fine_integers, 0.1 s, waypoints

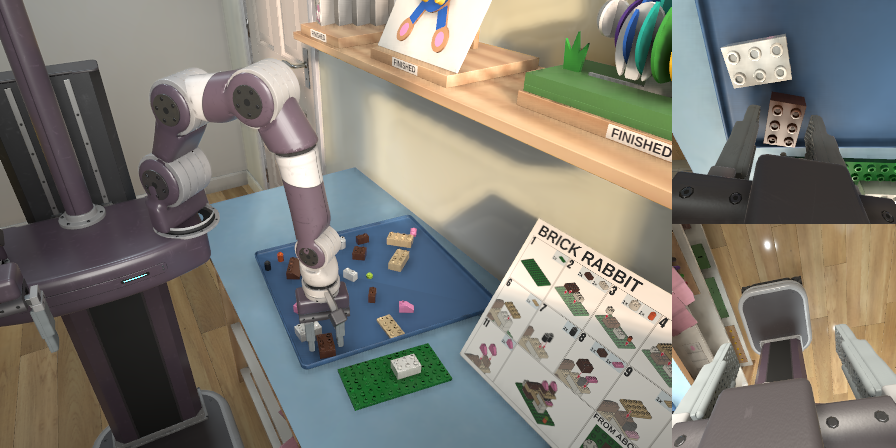R 336 -97 260, 0 0 -100, 0 -100 0, 94. L 297 374 29, 0 0 -100, 27 96 0, 45. Base. Camera 974 114 742, -78 34 -52, 43 90 -5
33642,-9713,25979,31406,0,-28,9400,29682,37442,2913,4268,31111,1,4549,0,0,0

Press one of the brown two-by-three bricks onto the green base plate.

33601,-9778,25920,31412,0,-17,9400,29705,37431,2263,4371,31095,12,4548,3,36,2
